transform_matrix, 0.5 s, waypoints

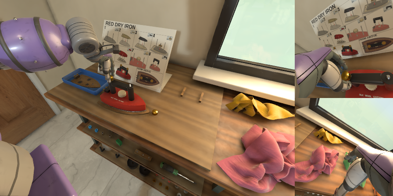R 462 -202 218, 0 0 -100, 100 0 0, 96, tips 15 -12 123, 21 106 124, 4 106 125, -13 107 122. L 425 481 146, 0 0 -100, -72 -69 0, 33, tips 15 -23 125, 24 -71 126, 6 -71 125, -10 -40 66. Base. Head 41 43. Camera 175 54 459, 55 48 -68, 65 -76 0
right matrix: 0.000 1.000 0.000 0.462 1.000 0.000 -0.001 -0.202 -0.001 0.000 -1.000 0.218; gripper: 0.096; thumb: 0.015 -0.012 0.123; index: 0.021 0.106 0.124; middle: 0.004 0.106 0.125; ring: -0.013 0.107 0.122
left matrix: 0.692 -0.721 0.004 0.425 -0.721 -0.692 -0.003 0.481 0.005 -0.001 -1.000 0.146; gripper: 0.033; thumb: 0.015 -0.023 0.125; index: 0.024 -0.071 0.126; middle: 0.006 -0.071 0.125; ring: -0.010 -0.040 0.066
base: 0.000 0.000 0.000
head: 0.713 0.751

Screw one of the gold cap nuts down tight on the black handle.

right matrix: 0.000 1.000 -0.001 0.462 1.000 0.000 0.000 -0.202 0.000 -0.001 -1.000 0.218
left matrix: 0.944 0.329 0.002 0.425 0.329 -0.944 -0.006 0.481 0.000 0.006 -1.000 0.146; gripper: 0.026; thumb: 0.015 -0.027 0.125; index: 0.024 -0.065 0.126; middle: 0.006 -0.067 0.125; ring: -0.010 -0.040 0.065
head: 0.712 0.751
